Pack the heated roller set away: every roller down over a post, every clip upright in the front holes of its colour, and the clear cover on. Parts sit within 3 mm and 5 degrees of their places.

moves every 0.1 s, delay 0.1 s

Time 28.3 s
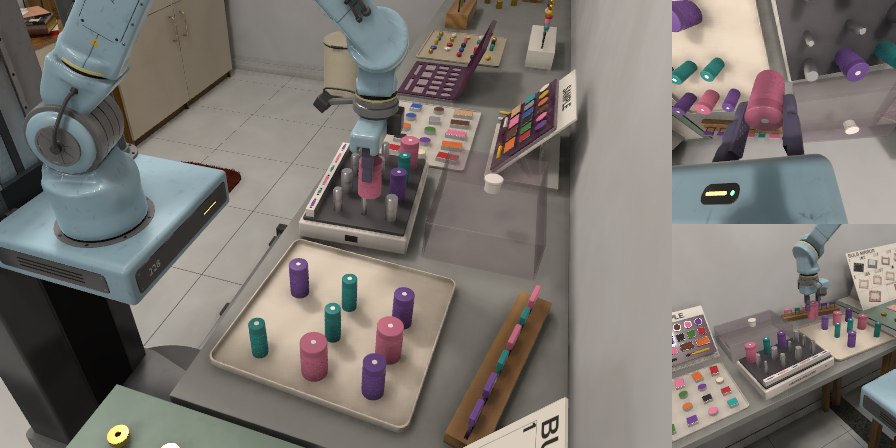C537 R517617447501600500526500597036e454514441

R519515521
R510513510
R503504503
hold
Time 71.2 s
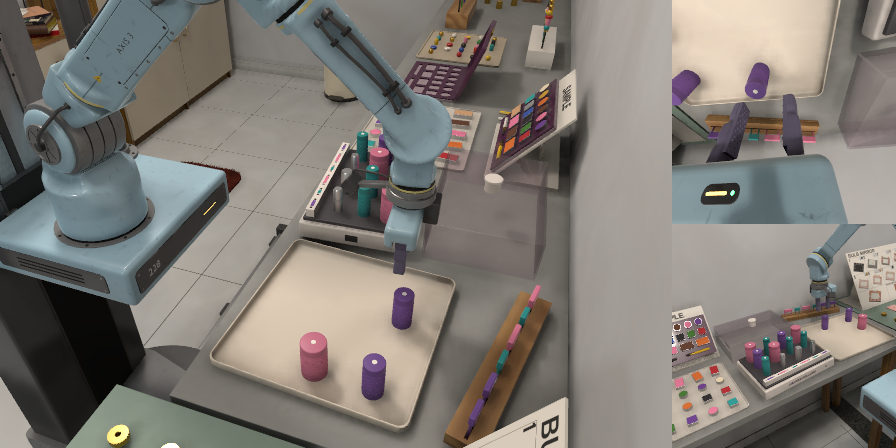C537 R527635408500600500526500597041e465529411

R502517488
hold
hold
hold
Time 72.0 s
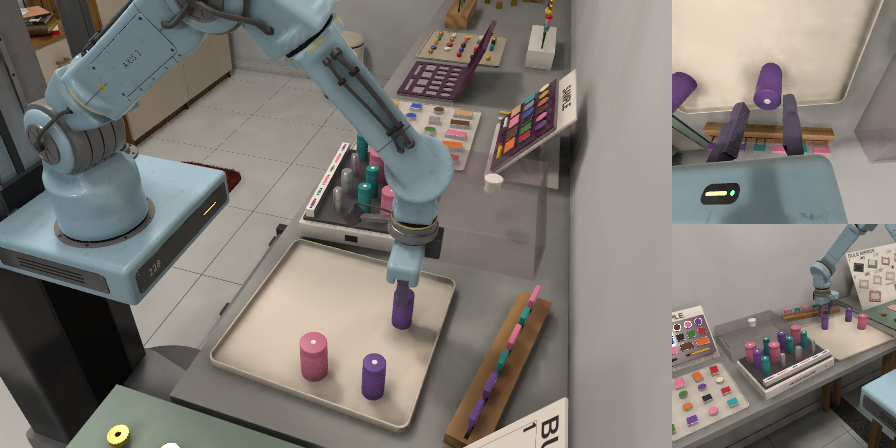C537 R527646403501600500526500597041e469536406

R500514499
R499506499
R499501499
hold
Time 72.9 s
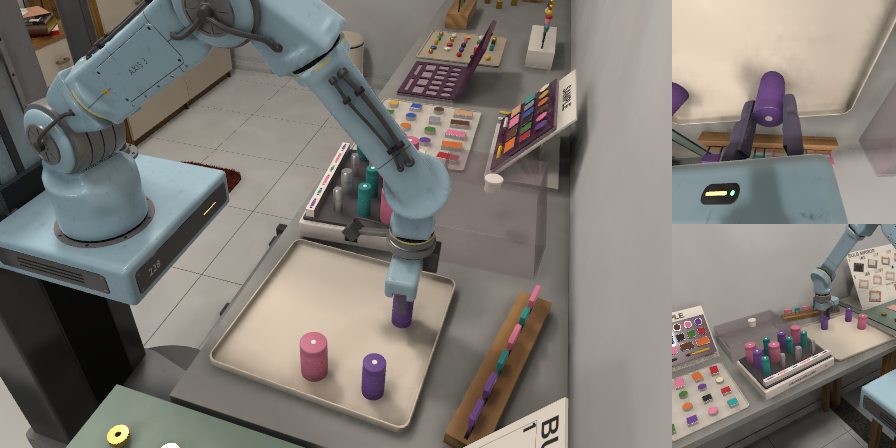C537 R527651403501600500526500597029e471539405

R498452510e479473508
R497451517
R494456528
R493462539
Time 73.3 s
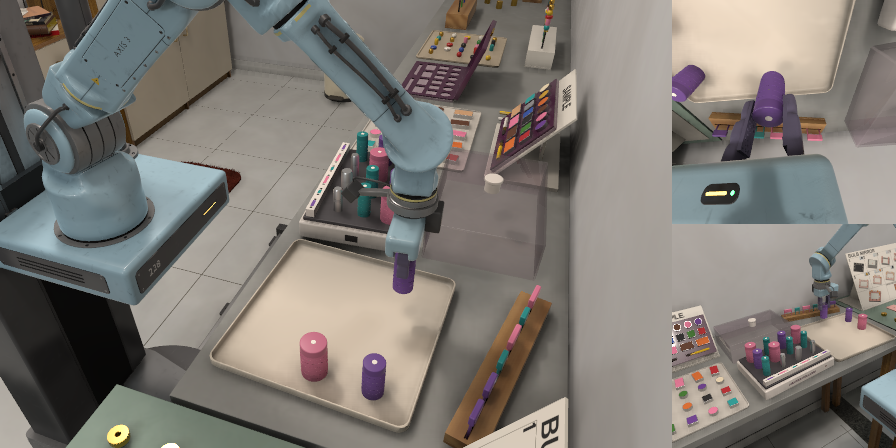C537 R527632407501600500526500597029e463529409

R492471545
R491478549
R490486552
R490491554
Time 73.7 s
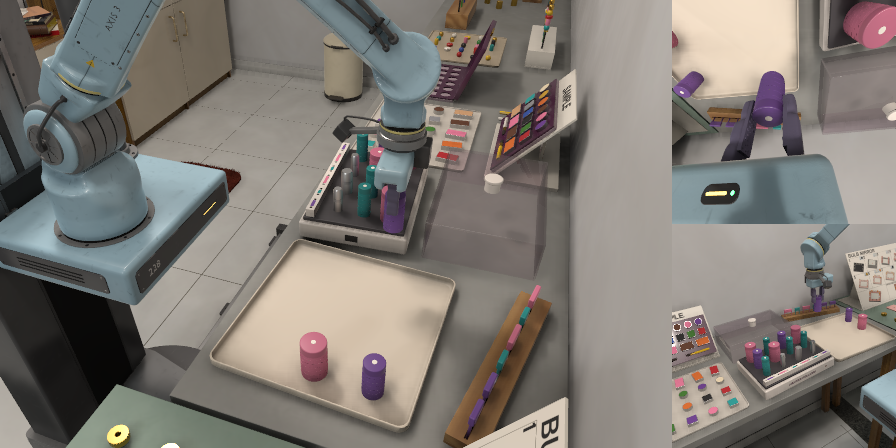C537 R523618426501600500526500597029e457519421

R491495554
R490497553
R490498554
R490498554
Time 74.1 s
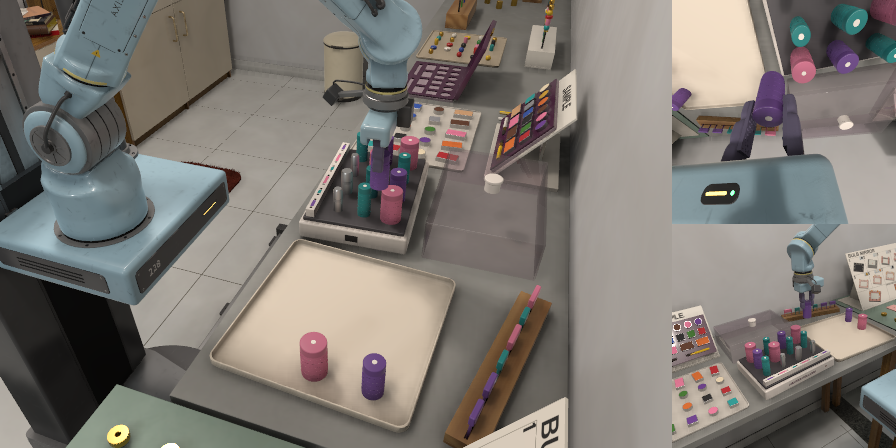C537 R518616450501600500526500597029e455516432

R490498554
R490499555e502501522
R490500555
R491503553
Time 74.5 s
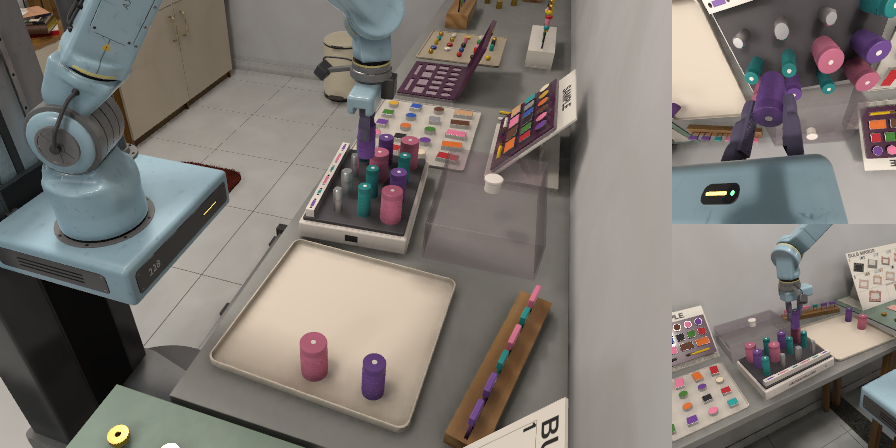C537 R514615474501600500526500597029e455515443

R492511544
R494518530
R497514516
R499505506
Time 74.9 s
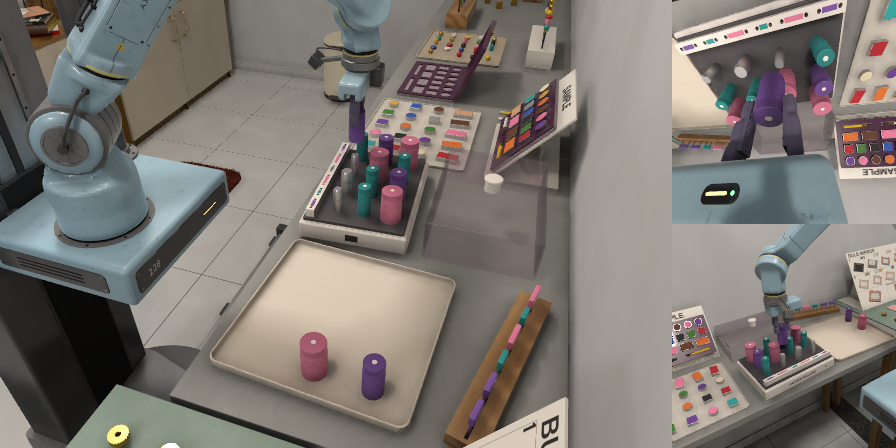C537 R511619493501600500526500597029e459518453

hold
hold
R500509499
R500518498500500499500
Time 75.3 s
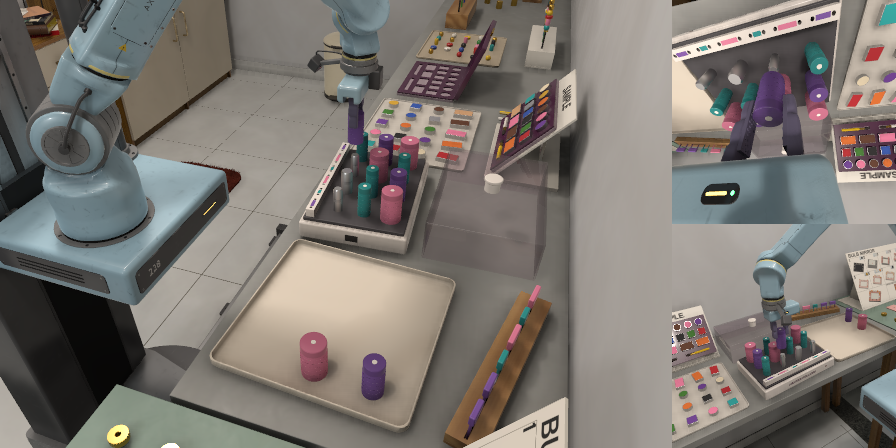C537 R510621494501600500526499597029e459519454

R500521499
R500520500
R500524500
R500529500
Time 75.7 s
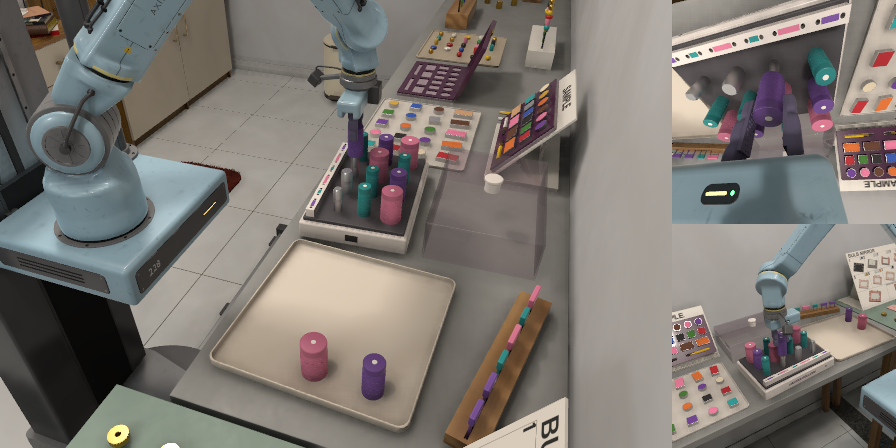C537 R510629494502600500526499597029e463522456

R500524500
R500517500
R500508500
hold
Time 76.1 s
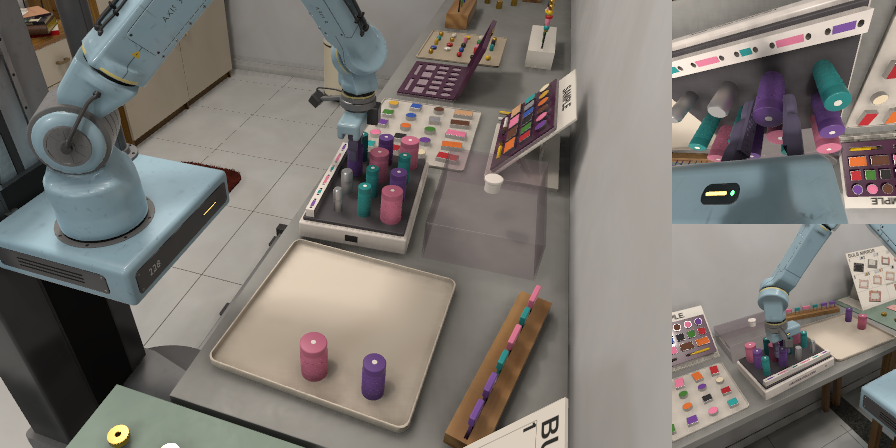C537 R510639494501600501526499597029e468527458

hold
hold
R500500500500500500510
hold
hold
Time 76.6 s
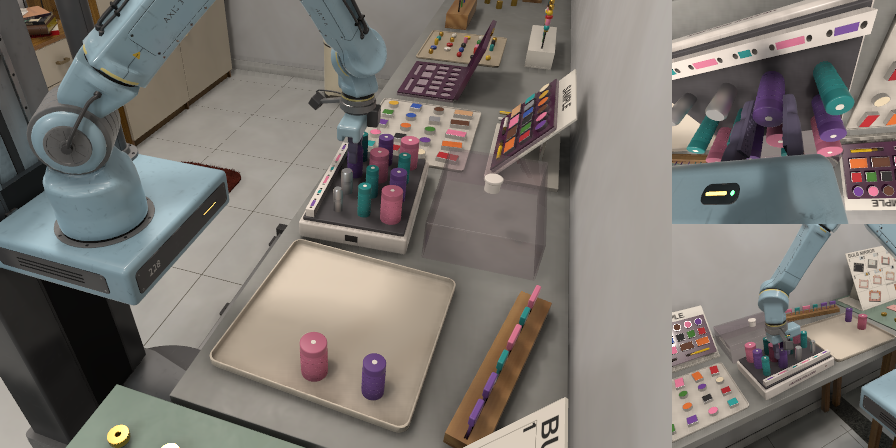C537 R510640494501600501526499597030e468528458

hold
hold
hold
R500482501
R500465499
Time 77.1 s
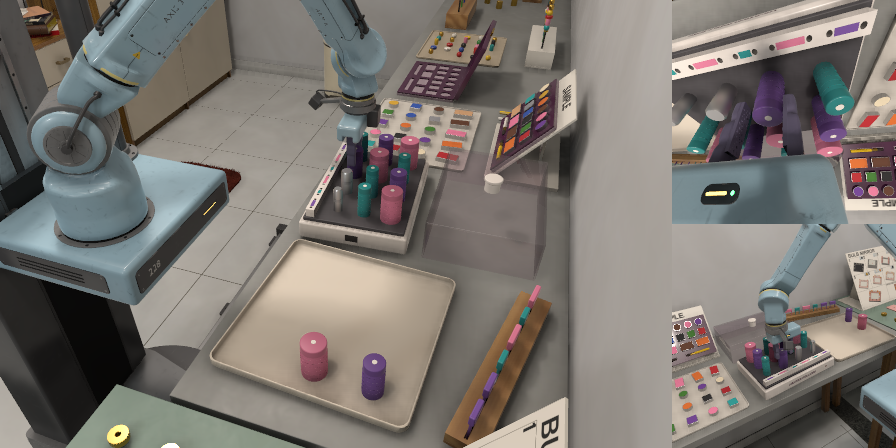C537 R510640494501600500526499597040e468528458

R497468482
R495483463500500501509
R493495451e489488468
R492502446
